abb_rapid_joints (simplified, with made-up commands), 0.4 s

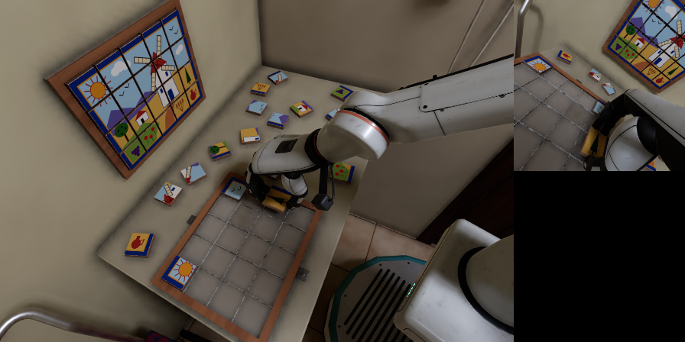R joints -18 -7 133 -11 19 3, 517 169 896, 0 0 -100, 96 27 0, 50, tips 21 31 177, 34 102 178, 9 102 178, -15 60 80, -31 60 72. Torso joints 421. Base. Camera 291 413 1437, 46 -39 -79, -72 -69 -8
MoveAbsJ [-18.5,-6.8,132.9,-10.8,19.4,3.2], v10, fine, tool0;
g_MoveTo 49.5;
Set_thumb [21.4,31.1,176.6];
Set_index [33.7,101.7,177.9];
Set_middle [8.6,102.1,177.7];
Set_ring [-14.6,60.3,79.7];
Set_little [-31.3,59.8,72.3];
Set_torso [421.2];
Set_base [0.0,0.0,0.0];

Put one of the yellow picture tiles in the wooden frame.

MoveAbsJ [-19.8,-6.8,133.4,-14.6,19.2,8.4], v40, fine, tool0;
g_MoveTo 34.7;
Set_thumb [22.3,47.6,173.7];
Set_index [32.3,93.4,176.9];
Set_middle [8.2,93.7,175.5];
Set_ring [-14.9,60.7,79.6];
Set_little [-30.5,59.1,72.8];
Set_base [-0.1,-0.2,0.0];
